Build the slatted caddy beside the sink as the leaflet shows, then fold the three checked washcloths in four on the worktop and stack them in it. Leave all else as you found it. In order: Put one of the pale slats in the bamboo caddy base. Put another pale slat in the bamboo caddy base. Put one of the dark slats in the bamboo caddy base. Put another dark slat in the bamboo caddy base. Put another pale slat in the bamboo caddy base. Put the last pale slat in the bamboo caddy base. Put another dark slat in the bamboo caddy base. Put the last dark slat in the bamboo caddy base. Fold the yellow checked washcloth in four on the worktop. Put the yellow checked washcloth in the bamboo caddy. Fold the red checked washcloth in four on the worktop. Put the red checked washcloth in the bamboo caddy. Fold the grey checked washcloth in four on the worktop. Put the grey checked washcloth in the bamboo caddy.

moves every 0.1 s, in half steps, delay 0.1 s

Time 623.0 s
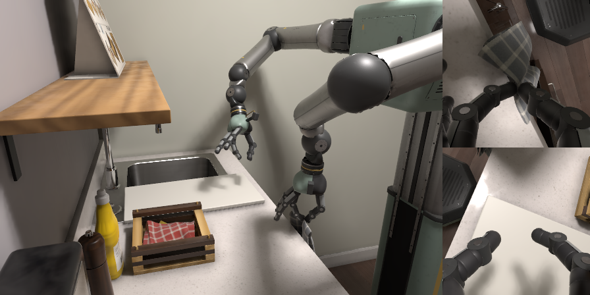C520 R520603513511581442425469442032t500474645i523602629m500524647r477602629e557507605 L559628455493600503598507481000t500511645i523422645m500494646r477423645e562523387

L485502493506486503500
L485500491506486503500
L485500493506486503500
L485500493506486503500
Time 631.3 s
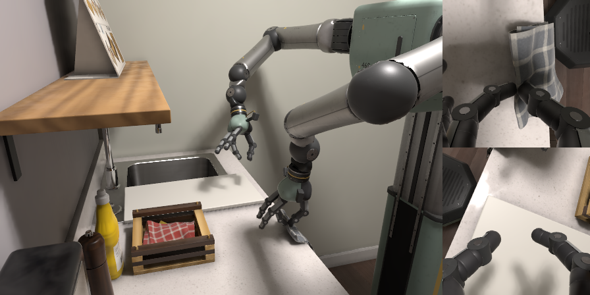C520 R520603513511581442425469442032t500474645i523602629m500524647r477602629e557507605 L547629452488599511599511508000t500511645i523422645m500494646r477423645e567525378

L478498496504494502500e500496498
L478498496504492504500
L478498496502492504500
L478500498502494502500
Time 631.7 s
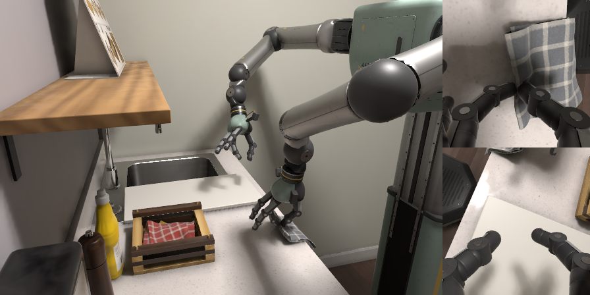C520 R520603513511581442425469442032t500474645i523602629m500524647r477602629e557507605 L541629452486598512598513513000t500511645i523422645m500494646r477423645e567524378

L478500498502494502500
L478498496502494502500
L478498498504496502500
L476500498504496502500
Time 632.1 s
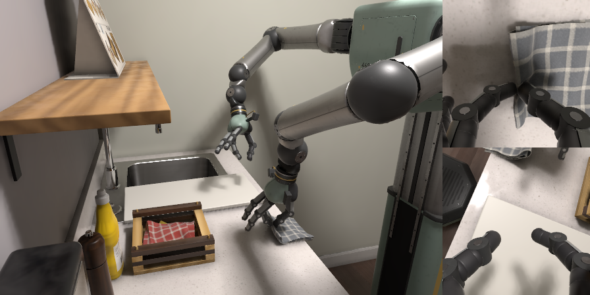C520 R520603513511581442425469442032t500474645i523602629m500524647r477602629e557507605 L535630451484598513597514518000t500511645i523422645m500494646r477423645e567524378

L476498498502496502500
L476498498502496502500
L476498498502496502500
L476500498502496502500
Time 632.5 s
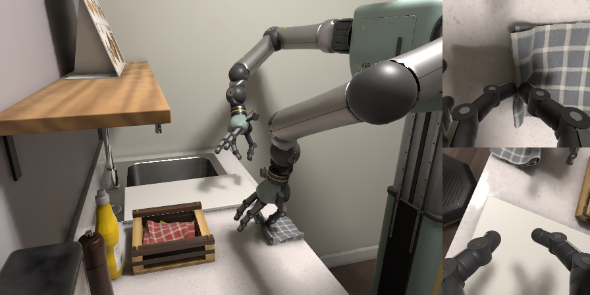C520 R520603513511581442425469442032t500474645i523602629m500524647r477602629e557507605 L530630451482597514597515521000t500511645i523422645m500493647r477423645e567525379

L476498498502498504500
L478498498502498504500e495496508
L478498498502496502500e495494506
L478498496502496502500
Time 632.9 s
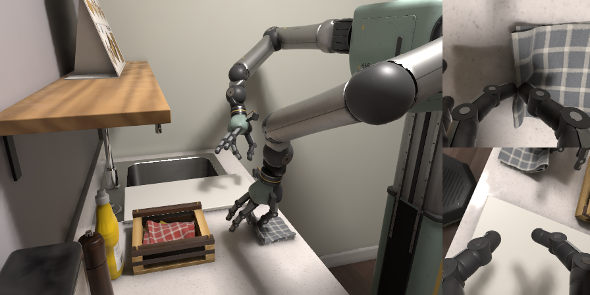C520 R520603513511581442425469442032t500474645i523602629m500524647r477602629e557507605 L524630451480597515596516523000t500511645i523422645m500493647r477423645e566525379

L478498498502496502500
L482498498
L488498499502498502500
L494498499
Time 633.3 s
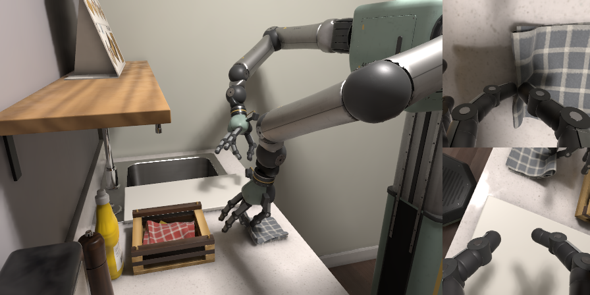C520 R520603513511581442425469442032t500474645i523602629m500524647r477602629e557507605 L519630451479597515595517526000t500511645i523422645m500493647r477423645e565525381

L498500498
hold
hold
hold
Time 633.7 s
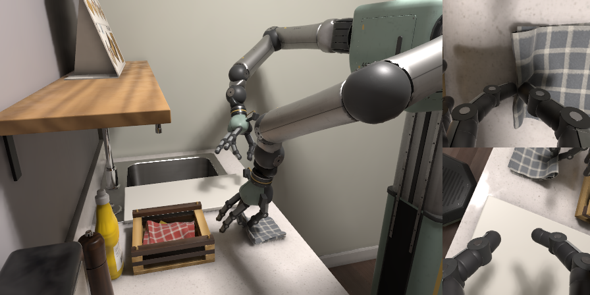C520 R520603513511581442425469442032t500474645i523602629m500524647r477602629e557507605 L518630451478596515595518526000t500511645i523422645m500493647r477423645e565525381

hold
hold
hold
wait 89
L500494498
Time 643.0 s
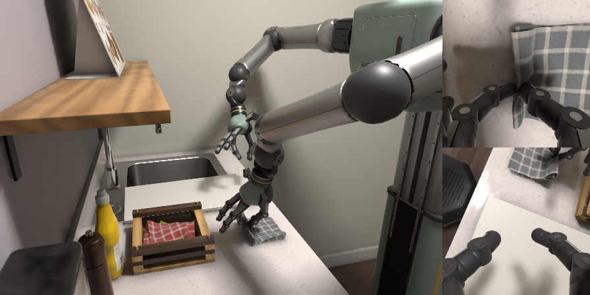C520 R520603513511581442425469442032t500474645i523602629m500524647r477602629e557507605 L518630451478596515595518526000t500511645i523422645m500493647r477423645e565525381

L498492498500500502500
L494488497500500504500
L490484497497500506500
L484480497497500508500
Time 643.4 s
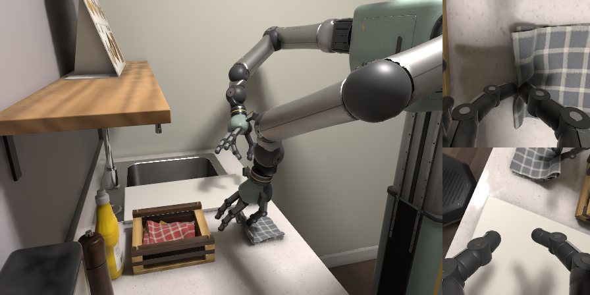C520 R520603513511581442425469442032t500474645i523602629m500524647r477602629e557507605 L517628450476596515595519526000t500511645i523422645m500493647r477423645e565524380

L480480496499500508500
L478482494499500506500
L477484492498500504500
L476486494498498504500e491488511
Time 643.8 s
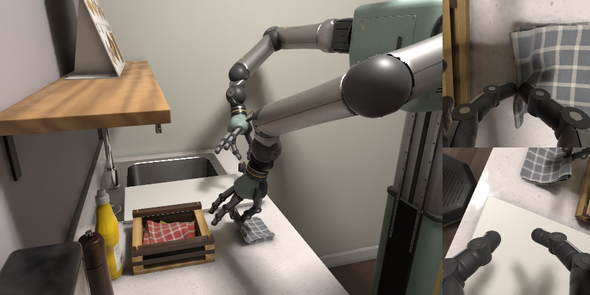C520 R520603513511581442425469442032t500474645i523602629m500524647r477602629e557507605 L511624449472595513593524526000t500511645i523422645m500493647r477423645e565522381

L474488494e493488507
L475490492e493490509
L473490492500500502500
L475490492
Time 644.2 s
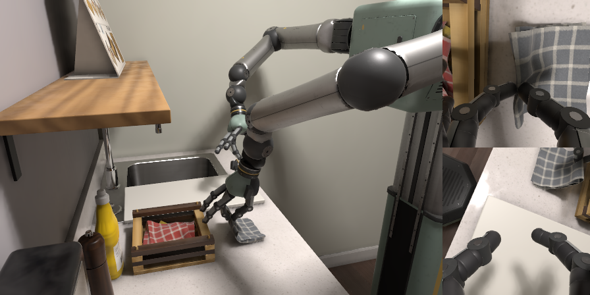C520 R520603513511581442425469442032t500474645i523602629m500524647r477602629e557507605 L506622448470595513593526526000t500511645i523422645m500493647r477423645e564520382

L474488494500498502500
L475488492500498504500
L475490492
L473492492
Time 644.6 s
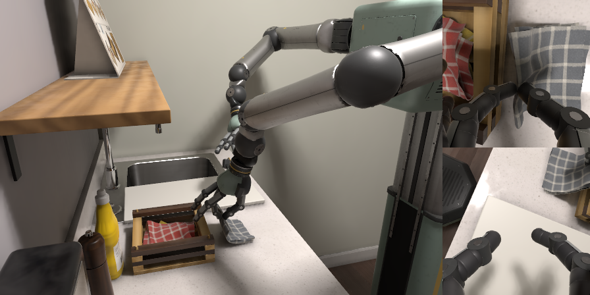C520 R520603513511581442425469442032t500474645i523602629m500524647r477602629e557507605 L500620447469594512592527527000t500511645i523422645m500493647r477423645e563519383

L474494494500500504500
L473494492
L473494492500500504500
L475496492500500504500
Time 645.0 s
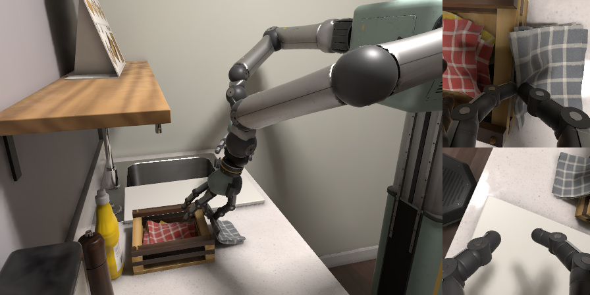C520 R520603513511581442425469442032t500474645i523602629m500524647r477602629e557507605 L493619445467594512592529527000t500511645i523422645m500493647r477423645e562519385

L475496492500502504500e493496515
L473496492500502504500
L471494491500500504500
L475496492500500504500
